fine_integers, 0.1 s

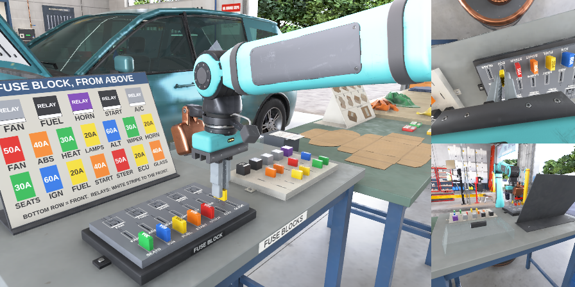R 439 -139 78, 0 0 -100, 18 98 0, 8. Camera 123 389 354, 51 -81 -28, -85 -53 1
43883,-13917,7833,-2909,-31264,25,759

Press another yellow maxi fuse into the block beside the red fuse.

43897,-13816,7332,-2914,-31287,-3,0
